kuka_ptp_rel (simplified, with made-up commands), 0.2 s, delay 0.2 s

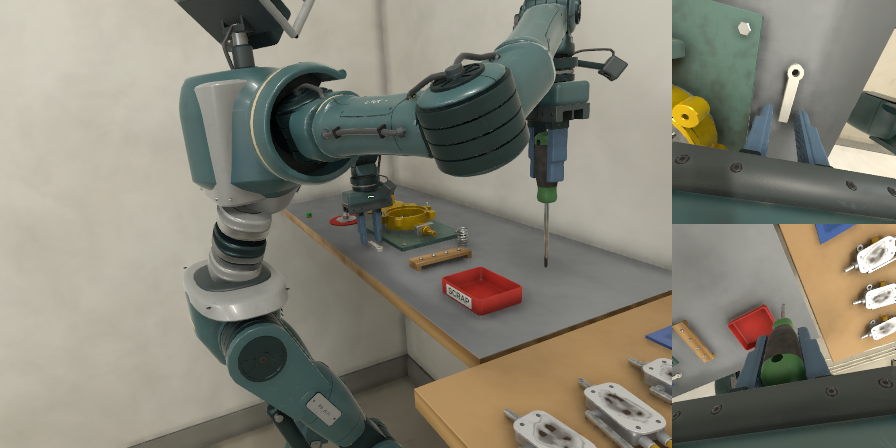R joints 109 90 -87 118 -79 111 -131, 319 -418 229, -2 -1 -100, -32 -95 2, 32. L joints 80 26 -102 126 73 -82 6, 289 52 20, 0 -1 -100, -99 10 0, 26. Torso joints 402. Base. Camera -234 -866 380, 41 87 -29, 88 -45 -11

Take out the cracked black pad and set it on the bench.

R: PTP_REL {A1 -0.01, A2 -0.07, A3 0.00, A4 -0.04, A5 0.00, A6 0.01, A7 0.04}
R: GRIP(0.0)
L: PTP_REL {A1 3.76, A2 2.61, A3 4.21, A4 -1.64, A5 6.41, A6 -2.35, A7 -4.95}
